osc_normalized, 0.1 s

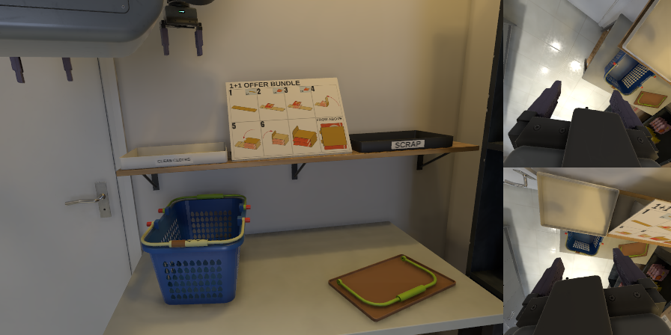R 440 -302 1526, 0 0 -100, 3 -100 0, 94. L 387 67 1450, 0 -2 -100, 2 -100 2, 94. Base. Camera -545 -72 1372, 89 -40 -23, -42 -91 -5

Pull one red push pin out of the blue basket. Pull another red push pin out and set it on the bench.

[-0.032, -0.016, -0.055, 0.019, -0.006, 0.103, -0.15, 0.009, -0.064, -0.113, -0.065, -0.019, 0.085, -0.15, 0.000, 0.000, 0.000]
